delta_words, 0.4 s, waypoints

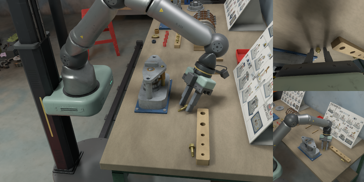R 116 622 840, -45 87 -21, 41 0 -91, 32. Camera 638, -5 55 84, 100 9 0

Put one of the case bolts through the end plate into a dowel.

R up 4 tipaway 0 close 32
